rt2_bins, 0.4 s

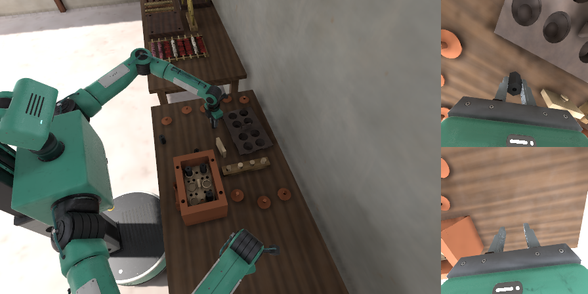R 504 -489 926, 0 1 -100, -18 -98 -1, 40. L 688 210 801, 0 0 -100, 22 -98 0, 26. Base. Camera 393 -575 1788, 22 52 -83, 92 -39 0

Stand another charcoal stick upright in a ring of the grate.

0 128 128 128 128 128 128 162 102 77 171 128 128 114 223 128 128 128
